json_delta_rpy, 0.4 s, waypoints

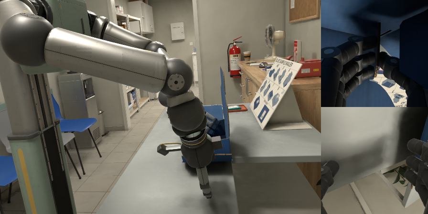R 582 -324 56, 12 52 -85, -7 85 52, 89, tips 0 -58 146, 23 49 147, 0 50 147, -23 50 147. L 614 85 48, 69 32 -65, -42 91 0, 0, tips 0 10 143, 23 -4 145, 0 -4 145, -23 -4 145. Base. Camera 604 -986 393, -18 96 -22, 98 16 -10

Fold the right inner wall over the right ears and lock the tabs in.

{"right": {"position": {"x": 0.7, "y": 7.6, "z": -12.3}, "rotation": {"roll": -10.8, "pitch": 0.0, "yaw": -1.8}, "grip": 0.48, "thumb": {"thumb_x": 0.0, "thumb_y": 13.8, "thumb_z": 0.0}, "index": {"index_x": 0.0, "index_y": -18.7, "index_z": 0.0}, "middle": {"middle_x": 0.0, "middle_y": -17.5, "middle_z": 0.0}, "ring": {"ring_x": 0.0, "ring_y": -18.6, "ring_z": 0.0}}, "left": {"position": {"x": -1.2, "y": 1.7, "z": -11.7}, "rotation": {"roll": 0.3, "pitch": 0.5, "yaw": 0.9}, "thumb": {"thumb_x": 0.0, "thumb_y": -26.5, "thumb_z": -16.1}, "index": {"index_x": 0.0, "index_y": 12.5, "index_z": -6.1}, "middle": {"middle_x": 0.0, "middle_y": 12.2, "middle_z": -6.3}, "ring": {"ring_x": 0.0, "ring_y": 13.8, "ring_z": -6.7}}, "base": {"forward": 0.0, "left": -0.1, "turn_left": 0.0}}
